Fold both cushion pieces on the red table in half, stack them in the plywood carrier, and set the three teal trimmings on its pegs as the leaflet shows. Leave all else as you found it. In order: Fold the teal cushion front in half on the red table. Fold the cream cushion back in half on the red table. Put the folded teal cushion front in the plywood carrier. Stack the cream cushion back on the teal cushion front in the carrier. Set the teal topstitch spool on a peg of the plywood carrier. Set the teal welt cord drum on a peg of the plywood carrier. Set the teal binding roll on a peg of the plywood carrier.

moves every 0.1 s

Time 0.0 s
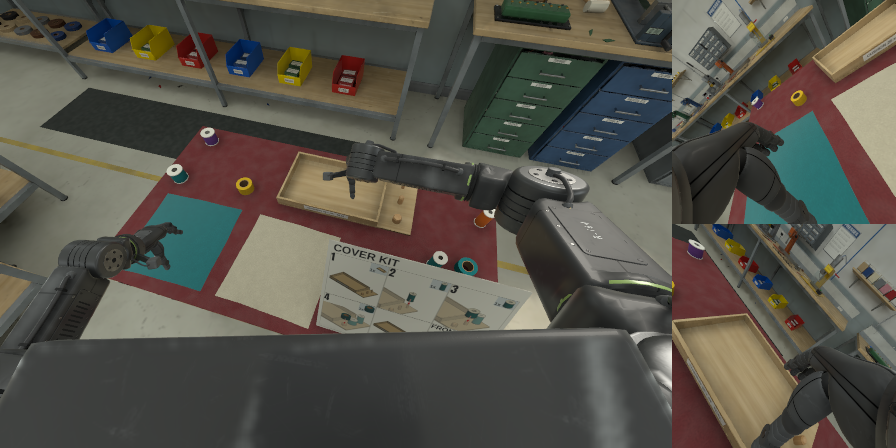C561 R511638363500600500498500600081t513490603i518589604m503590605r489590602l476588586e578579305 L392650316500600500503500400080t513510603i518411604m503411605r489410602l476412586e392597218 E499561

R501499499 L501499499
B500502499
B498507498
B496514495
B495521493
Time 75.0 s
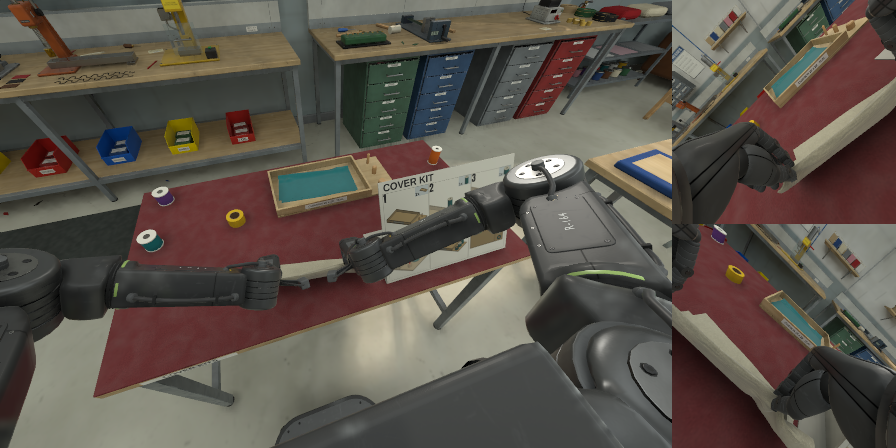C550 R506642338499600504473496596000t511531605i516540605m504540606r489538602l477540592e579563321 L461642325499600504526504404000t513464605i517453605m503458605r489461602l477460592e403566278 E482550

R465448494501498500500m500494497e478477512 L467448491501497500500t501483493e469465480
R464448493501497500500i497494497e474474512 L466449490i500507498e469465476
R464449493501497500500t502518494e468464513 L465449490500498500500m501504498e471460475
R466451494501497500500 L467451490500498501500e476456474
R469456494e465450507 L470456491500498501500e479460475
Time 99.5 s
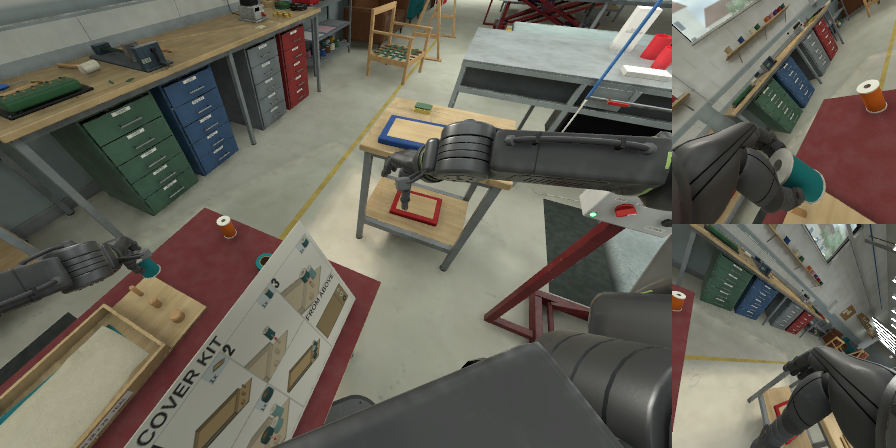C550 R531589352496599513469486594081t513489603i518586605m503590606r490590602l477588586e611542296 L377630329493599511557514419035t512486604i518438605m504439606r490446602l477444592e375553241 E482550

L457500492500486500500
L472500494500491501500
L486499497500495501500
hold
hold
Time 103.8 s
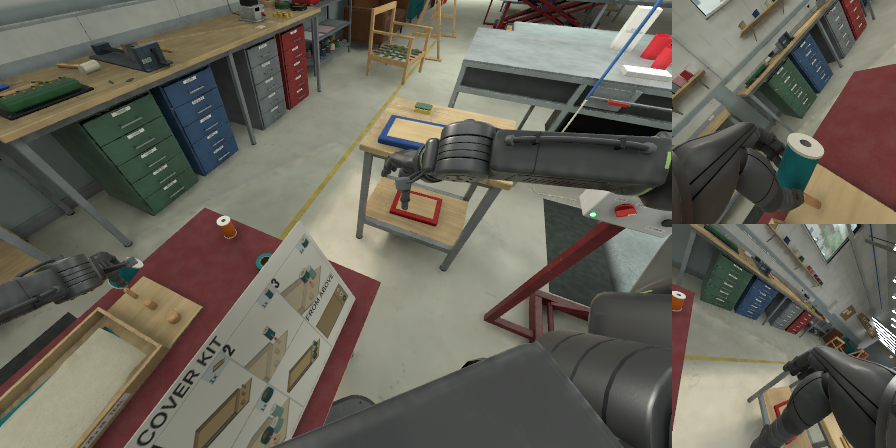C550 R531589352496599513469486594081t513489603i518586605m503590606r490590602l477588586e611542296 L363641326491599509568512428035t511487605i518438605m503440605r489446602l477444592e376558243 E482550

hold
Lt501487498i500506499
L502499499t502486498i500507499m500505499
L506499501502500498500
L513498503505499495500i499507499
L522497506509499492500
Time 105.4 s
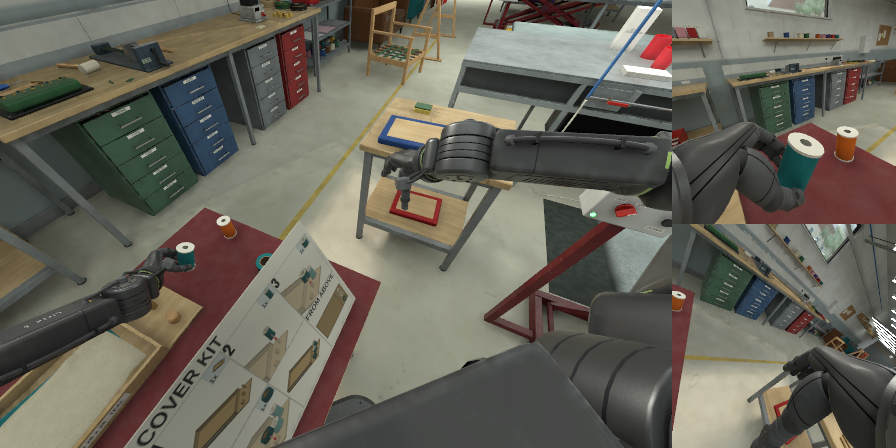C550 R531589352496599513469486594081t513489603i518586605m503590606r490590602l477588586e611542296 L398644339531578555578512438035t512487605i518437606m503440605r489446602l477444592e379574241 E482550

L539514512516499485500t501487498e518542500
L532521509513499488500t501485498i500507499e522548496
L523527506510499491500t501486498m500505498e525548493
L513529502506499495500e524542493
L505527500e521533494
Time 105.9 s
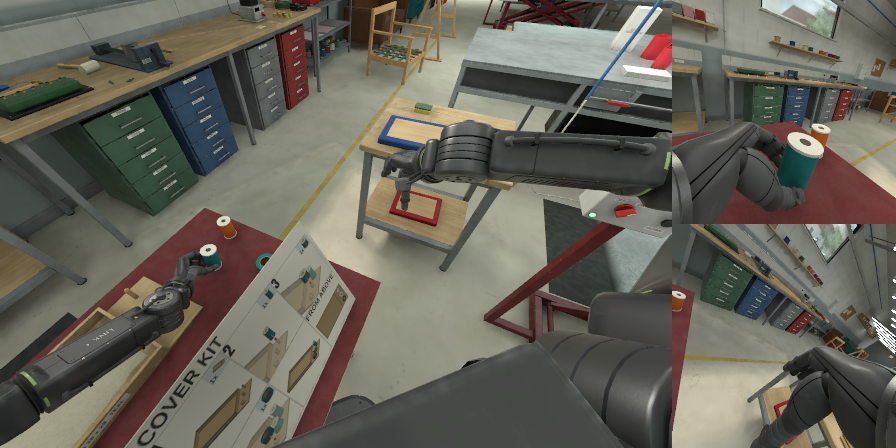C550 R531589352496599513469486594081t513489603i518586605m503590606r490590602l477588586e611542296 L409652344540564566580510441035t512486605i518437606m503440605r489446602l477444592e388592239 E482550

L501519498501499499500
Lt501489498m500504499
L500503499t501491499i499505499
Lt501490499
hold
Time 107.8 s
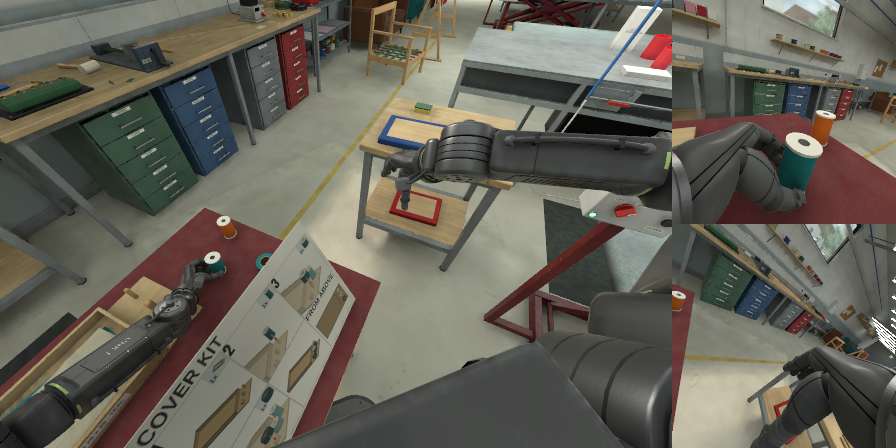C550 R531589352496599513469486594081t513489603i518586605m503590606r490590602l477588586e611542296 L409661344540563566581510442038t512489605i518436606m503439605r489445602l477442592e394601237 E482550

Lt500502500i500497500m500497500r500497500l500497500
Lt500505500i500495500m500493500r500493500l500493500
Lt501509500i500490500m500488500r500486501l500483500
Li500491500m500489500r500487501
Lt501504500r500487500
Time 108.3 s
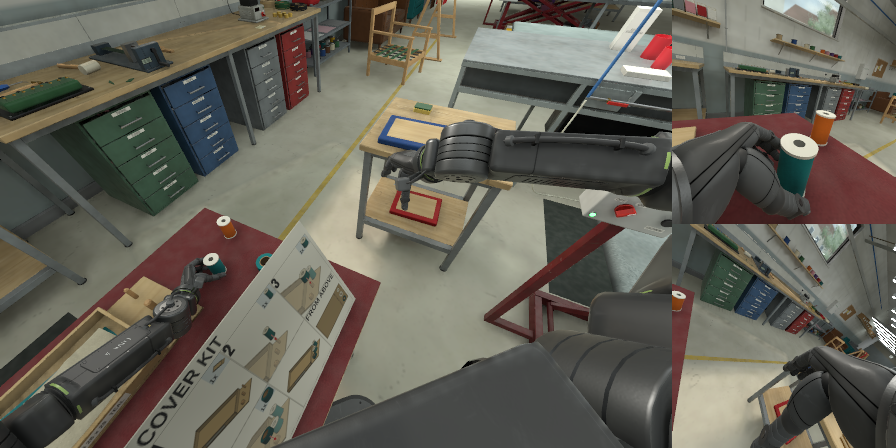C550 R531589352496599513469486594081t513489603i518586605m503590606r490590602l477588586e611542296 L409661343540563566581510442058t513497605i518425606m503427605r489431603l477425592e394601237 E482550

Lr500492500l500497499
hold
hold
L501496500498501503500
L502494501495501506500e496493506
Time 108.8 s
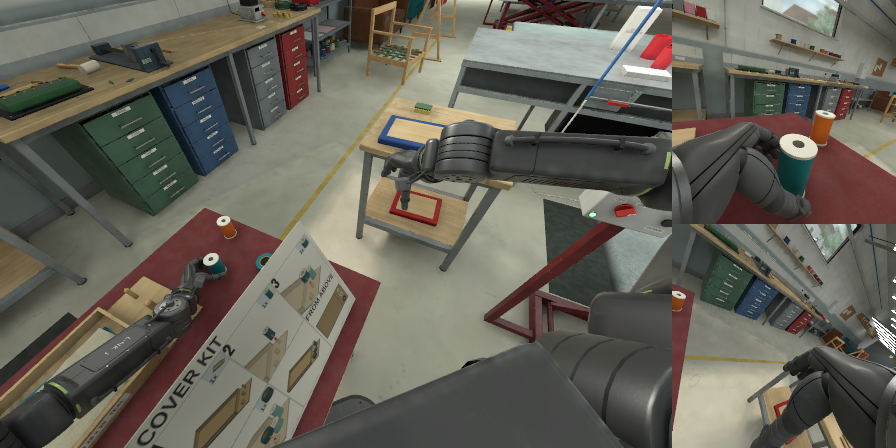C550 R531589352496599513469486594081t513489603i518586605m503590606r490590602l477588586e611542296 L409661344540564566580511441060t513497605i518424606m503425605r489425603l477423591e394600238 E482550

L503490502491502510500e493487510
L505487503488503513500
L506487503486504515500
L506488503484504516500
L504490502484504516500
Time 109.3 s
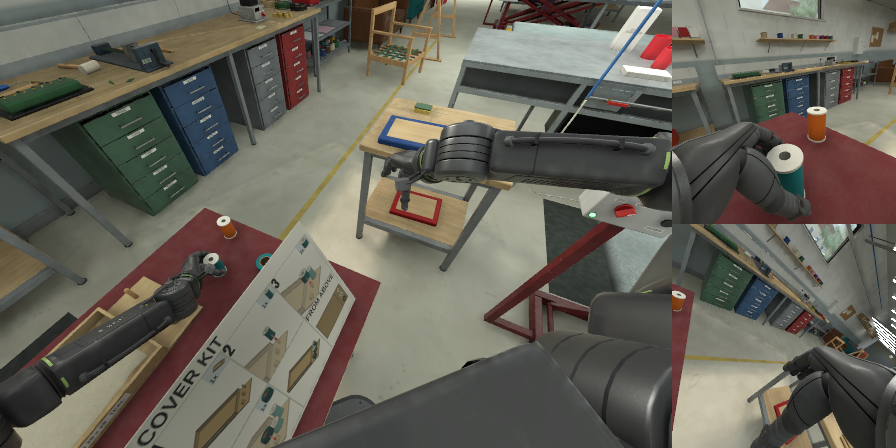C550 R531589352496599513469486594081t513489603i518586605m503590606r490590602l477588586e611542296 L411657345528582551575515436060t513497605i518424606m503425605r489425603l477423591e390594244 E482550

L503493501483504517500
L503495501483504517500
L503496501483505517500e504485526
L502497501484504516500e505486525
L502497501484504516500
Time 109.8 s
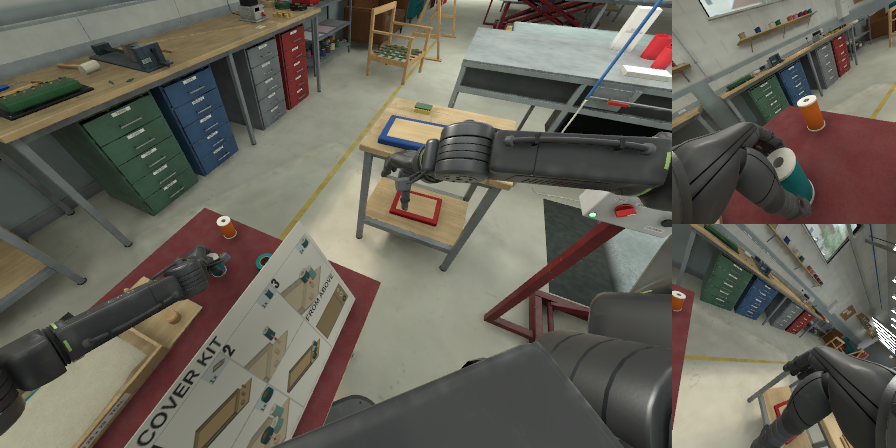C550 R531589352496599513469486594081t513489603i518586605m503590606r490590602l477588586e611542296 L411656345508596528567515428060t513497605i518424606m503425605r489425603l477423591e391587253 E482550

L502498501485504516500
L502498501486504515500
L501499500489503512500
L501499500493502508500
L501499499496501504500
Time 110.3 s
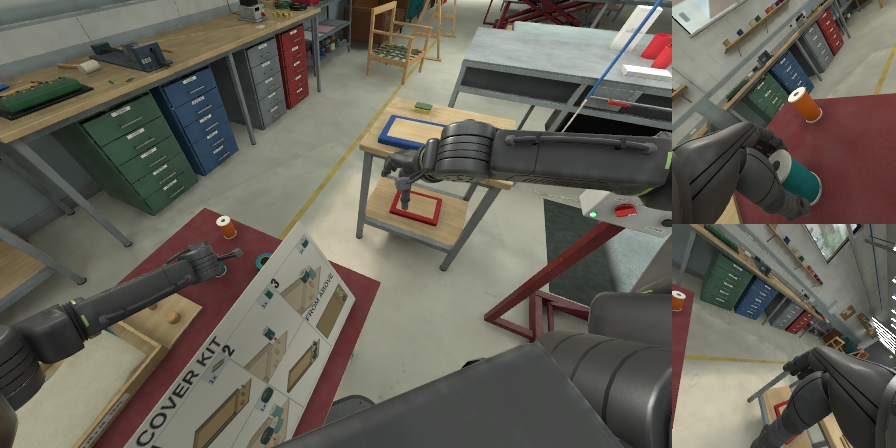C550 R531589351496599513469486594081t513489603i518586605m503590606r490590602l477588586e611542296 L411655345492599512561514422060t513497605i518424606m503425605r489425603l477423591e394584261 E482550

hold
hold
Li500502500m501503500r500502500l500503501
Lt500494500i500507500m501508500r500507500l500508501
Lt500490500i500511500m500512500r500511500l500512501
Li500511500m500512500r500511500l500511500
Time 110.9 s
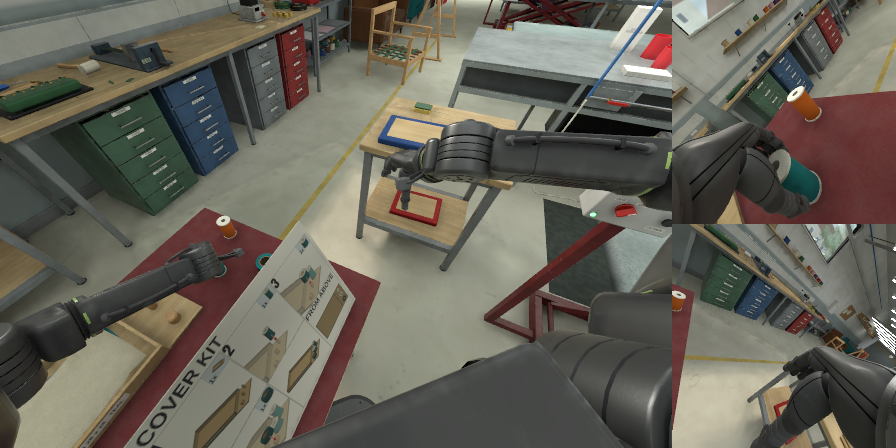C550 R531589351496599513469486594081t513489603i518586605m503590606r490590602l477588586e611542296 L412655345491599511561514422048t513493605i518431606m504432605r489431603l477431592e394584261 E482550

Lt500491500i500510500m500505500r500505499l500508499
Lt500491500i500506500m500499500r500506499l500503500
Lt500500499i500501500m500501500r500506500l500504500
Lt500497499i500502499m500504499
Lt500496499i500504499m500506499
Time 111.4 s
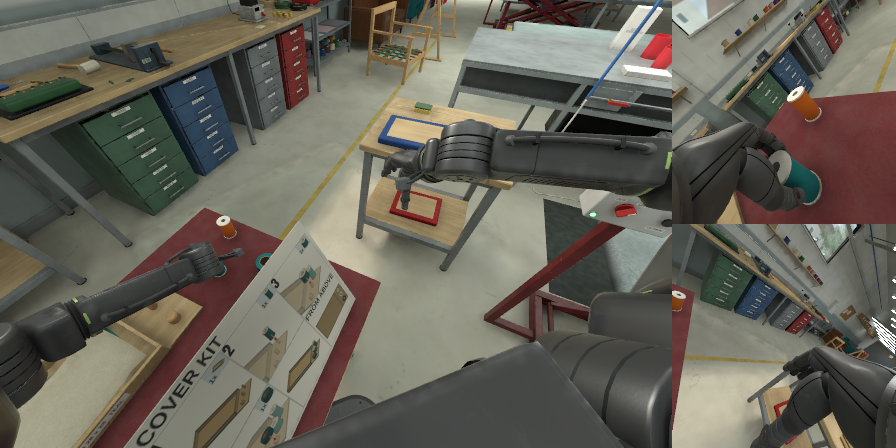C550 R531589351496599513469486594081t513489603i518586605m503590606r490590602l477588586e611542296 L412655345491599511561514422037t513487605i518438606m503437605r489441602l477440592e394584261 E482550

Lt500491499i500506499m500506499r500502500l500502500
Lr500503500l500503500
hold
Lt501491499
hold
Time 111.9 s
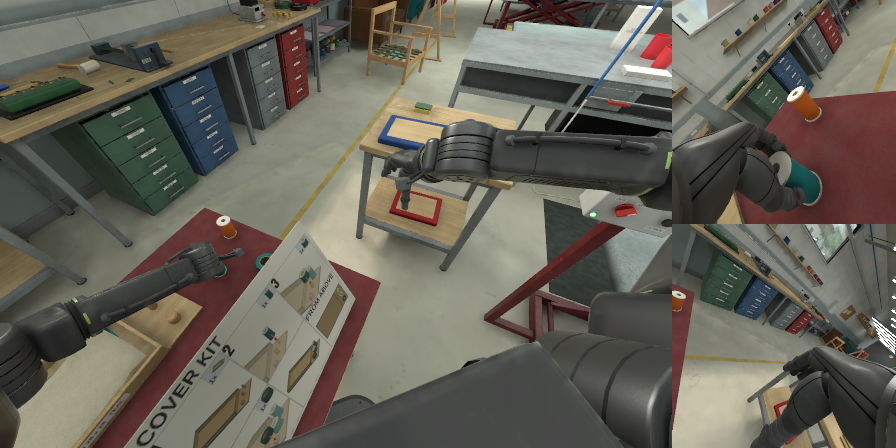C550 R531589351496599513469486594081t513489603i518586605m503590606r490590602l477588586e611542296 L412655345491599511561514422035t513487605i518440605m503438605r489445602l477443592e394584261 E482550

hold
L497490498
L495479497
L491463496e485480494
L487452494e481474491
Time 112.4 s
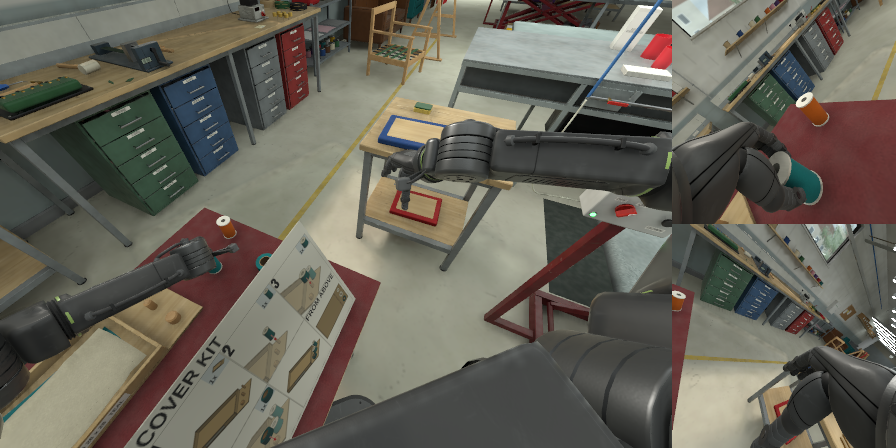C550 R531589351496599513469486594081t513489603i518586605m503590606r490590602l477588586e611542295 L410648344491599511561514422035t513487605i518440605m503439605r489445602l477444592e392581260 E482550

L479447490500499500500t500489498e477471485
L470449486t500488498i499505499m500505499e476472479
L460460481500498500500t500487498i499506499e476476473
L451473478500497500500e477480468
L445486476500497500500e480485466
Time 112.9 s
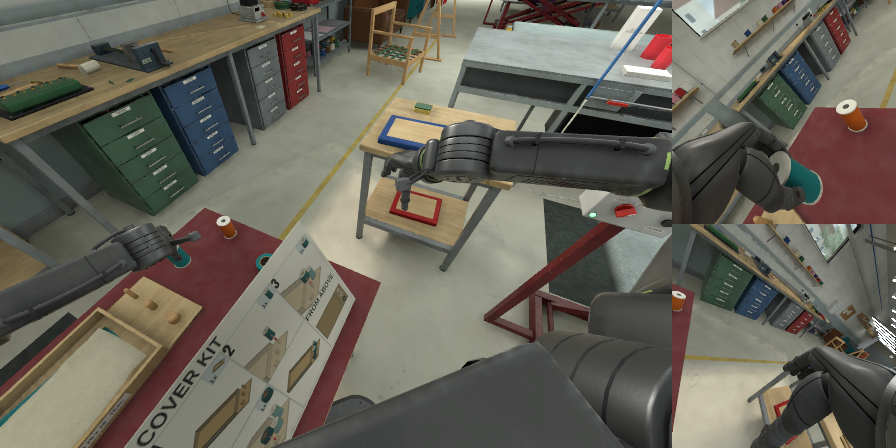C550 R531589351496599513469486594081t513489603i518586605m503590606r490590602l477588586e611542296 L395631338491599511563514424035t513486604i517440605m503438606r489445602l477444592e382570250 E482550

L442494475500497500500e483488466
L441498474500497500500e486491467
L441500474500496500500e488491468
L443500475e490490470
L449500477500497500500
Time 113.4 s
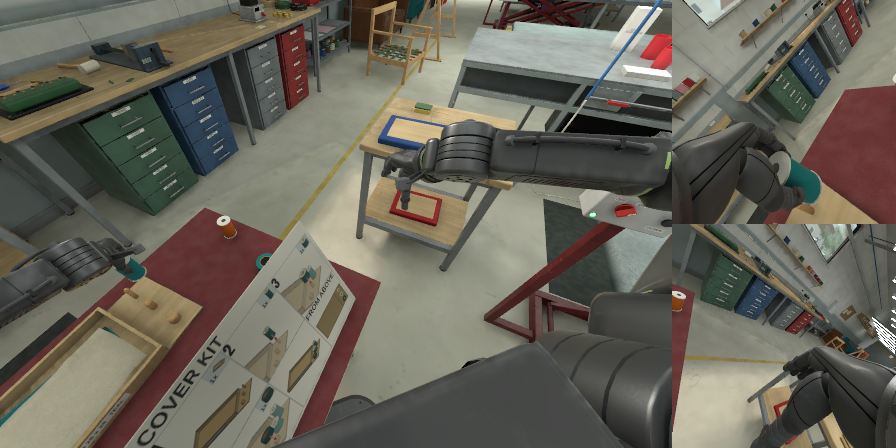C550 R531589352496599513469486594081t513489603i518586605m503590606r490590602l477588586e612542296 L370630328491599510566514426035t513486604i517440605m503438606r489445602l477444592e376565236 E482550

L461499482
L474499487500498501500
L487499493
hold
hold
L500499499
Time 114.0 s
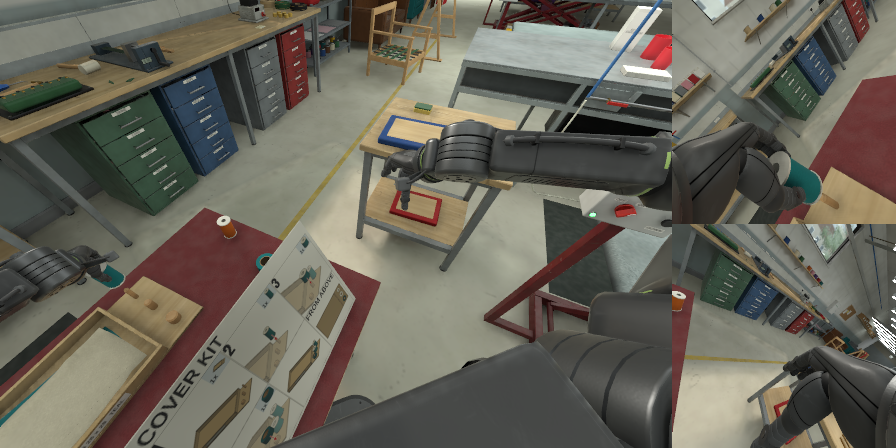C550 R531589352496599513469486594081t513489603i518586605m503590606r490590602l477588586e611542296 L361630323490599510568514428035t513486604i517440605m503438606r489445602l477444592e374564231 E482550

Lt499488498m501506498
hold
L499504499499500499500
L497513500497500499500
L496520500496500498500
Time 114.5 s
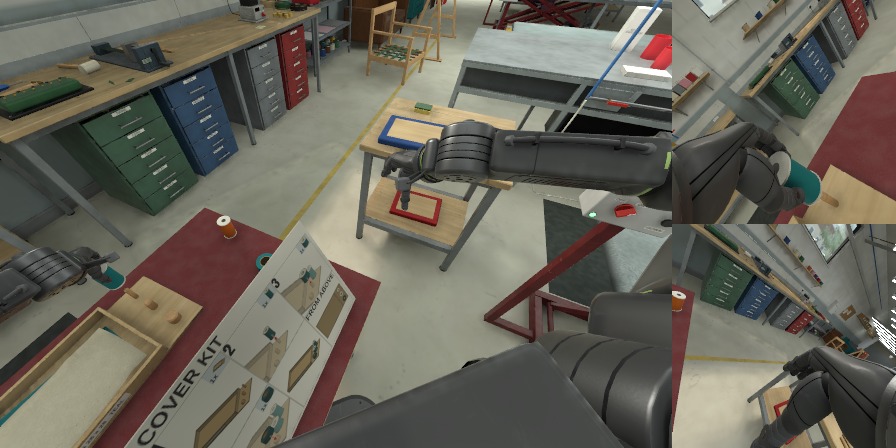C550 R531589352496599514469486594081t513489603i518586605m503590606r490590602l477588586e611542296 L360633324491599508568512428035t513486604i517440605m504439605r489445602l477444592e374564232 E482550

L497524500496500499500
L499522499
L500517499t500490499i500505499
L501514499t500492499i500504499m500505499
L501513499
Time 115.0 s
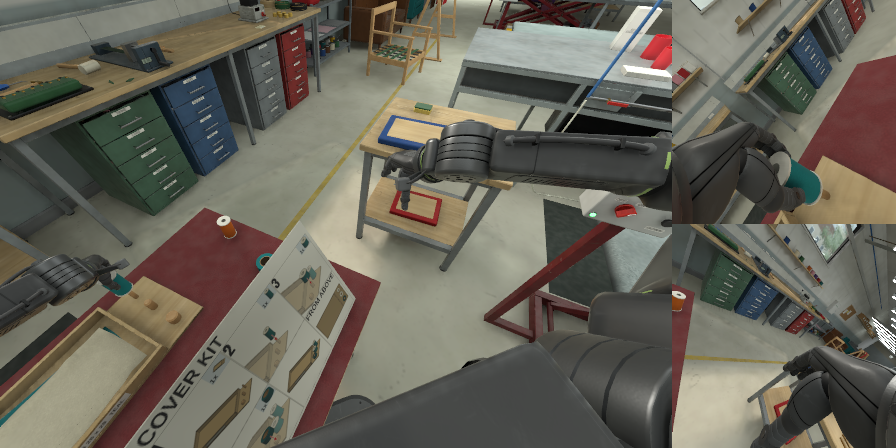C550 R531589352496599513469486594081t513489603i518586605m503590606r490590602l477588586e612542296 L360641324491599505568510427035t513487605i518440605m503439605r489445602l477444592e376568235 E482550

L500514499
L500516499t500491499
L500518499
L500518499
L501518498
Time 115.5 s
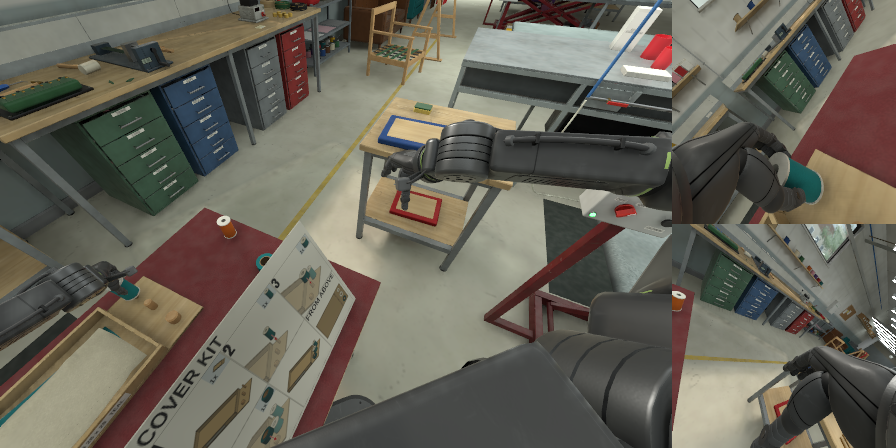C550 R531589352496599513469486594081t513489603i518586605m503590606r490590602l477588586e611542296 L360649323491600505568510427035t513487605i518440605m503439605r489445602l477444592e377571237 E482550

L501517499
L501514499
L500508499
hold
hold
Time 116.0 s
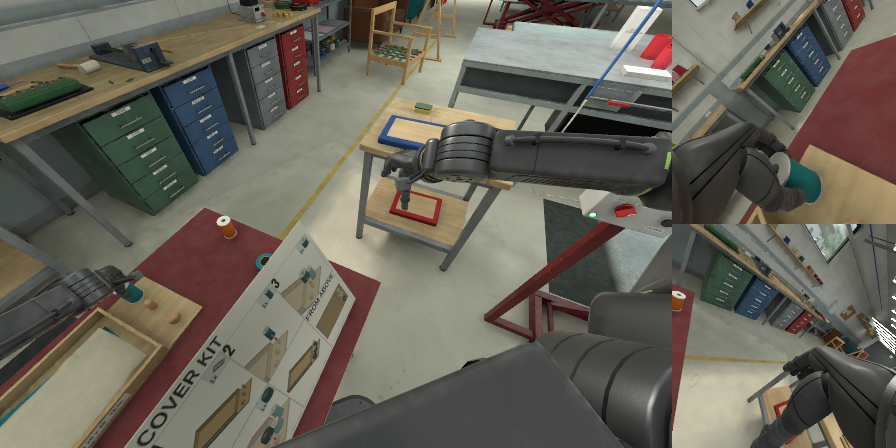C550 R531589352496599513469486594081t513489603i518586605m503590606r490590602l477588586e611542296 L360653324491599505568510427035t513487605i518440605m503439605r489445602l477444592e378574238 E482550

hold
Lt500495500i500502500m500502500
Lt499500500i500501500m500501500
Lt500501500i500499500m500499500r500499500l500499500
Lt500502500i500498500m500498500r500498500l500498500
Lt500502500i500497500m500497500r500497500l500497500
Lt500503500i500497500m500497500r500496500l500496500
Lt500505500i500492500m500492500r500490500l500490500
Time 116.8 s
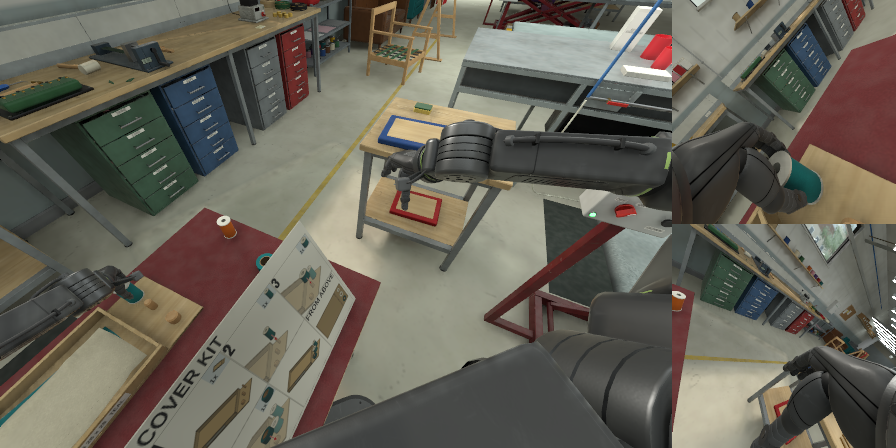C550 R531589352496599513469486594081t513489603i518586605m503590606r490590602l477588586e611542296 L360653323491599505568510427041t513490605i518437605m503436606r489442602l477441592e378574238 E482550

Lt500503500r500489500l500488500
Lt500501500r500489500l500491500
Lt500499500m500499500l500495500
Ll499497500
hold
hold
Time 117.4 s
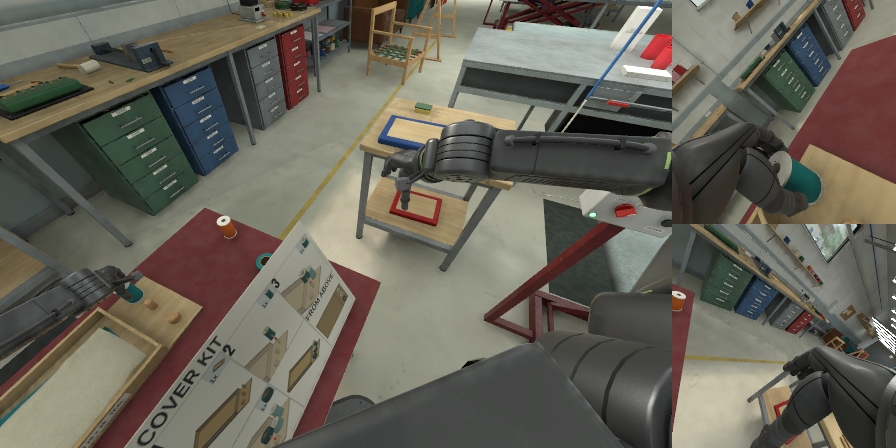C550 R531589352496599513469486594081t513489603i518586605m503590606r490590602l477588586e611542296 L360653323491599505568510427050t513492605i518430605m503429606r489429603l477427592e378574238 E482550

L500490499
L500480498i500499500e495487497
L500467495
L499461489502499501500t500503500i500497500m500497500r500498500l500498499
L497469474505497503500t500505500i500495500m500494500r500495500l500495499
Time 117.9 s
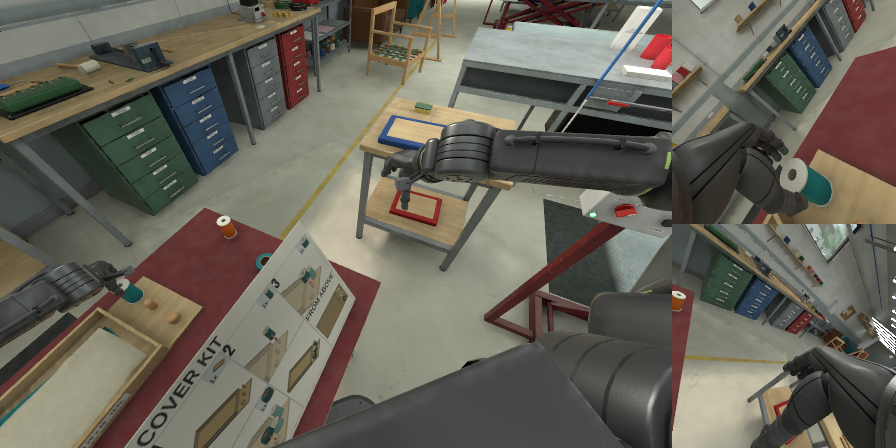C550 R531589351496599513469486594081t513489603i518586605m503590606r490590602l477588586e611542296 L360644322491599506568510428051t513493605i518429605m503429606r489428603l477427592e376569234 E482550

L495482458507496506500t500503500i500498500m500497500r500498500l500498499
L494494448509495507500t500506500i500494500m500494500r500494500l500495498
L494500447509495507500t500503500i500497500m500497500r500497500l500498500
L495502457507496505500t500507500i500493500m500494500r500493500l500496499
L497502469505498504500
